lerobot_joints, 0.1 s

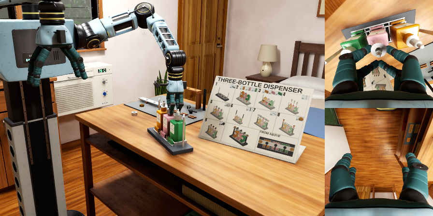R joints 115 21 -101 64 -69 98 133, 555 -125 383, 0 0 -100, 0 100 0, 112, tips 19 -66 131, 19 66 131, -19 66 131, -19 -66 131. L joints -42 121 12 99 -69 55 165, 444 421 147, 0 0 -100, -85 53 0, 24, tips 18 20 130, 19 -20 131, -19 -5 126, -19 4 126. Torso joints 795. Base. Camera 1315 -444 548, -70 64 -31, 67 74 1
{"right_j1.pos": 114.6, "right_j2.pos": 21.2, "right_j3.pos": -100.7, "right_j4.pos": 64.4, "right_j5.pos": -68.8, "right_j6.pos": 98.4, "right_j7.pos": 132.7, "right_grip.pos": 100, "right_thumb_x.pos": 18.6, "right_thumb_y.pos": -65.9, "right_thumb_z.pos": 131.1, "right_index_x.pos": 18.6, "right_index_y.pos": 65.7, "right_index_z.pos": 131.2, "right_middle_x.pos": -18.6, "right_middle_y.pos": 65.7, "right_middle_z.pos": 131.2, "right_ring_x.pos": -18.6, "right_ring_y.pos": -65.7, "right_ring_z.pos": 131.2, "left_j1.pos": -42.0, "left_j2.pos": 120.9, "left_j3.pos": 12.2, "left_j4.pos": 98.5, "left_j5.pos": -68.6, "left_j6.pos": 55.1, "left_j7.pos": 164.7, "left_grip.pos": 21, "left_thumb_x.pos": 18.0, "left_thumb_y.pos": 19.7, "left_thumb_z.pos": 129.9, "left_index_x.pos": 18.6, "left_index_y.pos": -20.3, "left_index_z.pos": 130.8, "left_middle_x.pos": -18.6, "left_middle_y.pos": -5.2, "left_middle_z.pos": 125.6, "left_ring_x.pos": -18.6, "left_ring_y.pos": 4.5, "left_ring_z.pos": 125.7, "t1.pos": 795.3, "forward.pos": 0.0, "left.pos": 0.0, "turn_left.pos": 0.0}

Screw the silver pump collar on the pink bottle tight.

{"right_j1.pos": 114.6, "right_j2.pos": 21.3, "right_j3.pos": -100.7, "right_j4.pos": 64.4, "right_j5.pos": -68.8, "right_j6.pos": 98.4, "right_j7.pos": 132.7, "right_grip.pos": 100, "right_thumb_x.pos": 18.6, "right_thumb_y.pos": -65.8, "right_thumb_z.pos": 131.2, "right_index_x.pos": 18.6, "right_index_y.pos": 65.7, "right_index_z.pos": 131.2, "right_middle_x.pos": -18.6, "right_middle_y.pos": 65.7, "right_middle_z.pos": 131.2, "right_ring_x.pos": -18.6, "right_ring_y.pos": -65.7, "right_ring_z.pos": 131.2, "left_j1.pos": -44.4, "left_j2.pos": 121.1, "left_j3.pos": 15.3, "left_j4.pos": 97.9, "left_j5.pos": -69.7, "left_j6.pos": 55.9, "left_j7.pos": 146.4, "left_grip.pos": 8, "left_thumb_x.pos": 18.1, "left_thumb_y.pos": -10.1, "left_thumb_z.pos": 114.8, "left_index_x.pos": 18.6, "left_index_y.pos": 23.8, "left_index_z.pos": 101.8, "left_middle_x.pos": -18.6, "left_middle_y.pos": 20.7, "left_middle_z.pos": 106.3, "left_ring_x.pos": -18.6, "left_ring_y.pos": -22.0, "left_ring_z.pos": 106.4, "t1.pos": 795.4, "forward.pos": 0.1, "left.pos": 0.1, "turn_left.pos": 0.0}
